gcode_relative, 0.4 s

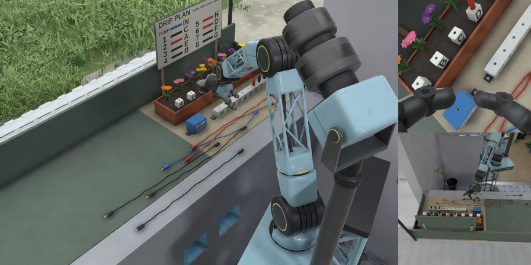R 633 -516 1103, 47 -41 -78, -88 -32 -36, 22, tips 0 -24 158, 30 116 164, 0 22 160, -30 121 160. Camera -88 957 2276, 36 -67 -65, -88 -47 0

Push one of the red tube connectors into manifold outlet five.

G91 G1 X-3.7 Y90.7 Z-36.1 A16.4 B7.9 C-10.7 S22.3
M100 (ring) 0.0 -1.0 0.8
